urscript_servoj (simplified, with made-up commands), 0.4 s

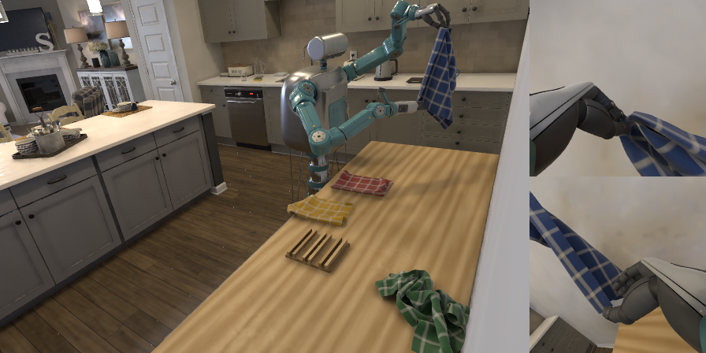R joints 51 41 -44 115 54 -30 94, 522 -35 1184, 5 99 -15, 100 -5 0, 36, tips 15 21 124, 21 72 125, 4 72 125. L joints 120 18 -61 79 47 -75 29, 597 57 1501, 72 1 -69, -64 39 -66, 0, tips 15 -35 125, 21 -48 125, 4 -50 126. Torso joints 355. Base. Camera 883 -1659 1616, -56 71 -43, 81 57 -11
right: servoj([0.8847, 0.7177, -0.7737, 2.0059, 0.9424, -0.5316, 1.6452])
right: rq_move(161)
right: set_thumb([0.015, 0.021, 0.124])
right: set_index([0.021, 0.072, 0.125])
right: set_middle([0.004, 0.072, 0.125])
left: servoj([2.0966, 0.3074, -1.0622, 1.3782, 0.8134, -1.3031, 0.5123])
left: rq_move(255)
left: set_thumb([0.015, -0.035, 0.125])
left: set_index([0.021, -0.048, 0.125])
left: set_middle([0.004, -0.050, 0.126])
set_torso([0.355])
set_base([0.000, 0.000, 0.0000])

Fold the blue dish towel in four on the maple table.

right: servoj([0.9161, 0.6423, -0.8037, 1.9652, 0.9331, -0.5478, 1.6283])
right: rq_move(160)
right: set_thumb([0.015, 0.021, 0.125])
left: set_thumb([0.017, -0.059, 0.117])
left: set_index([0.019, -0.035, 0.119])
left: set_middle([0.005, -0.043, 0.122])
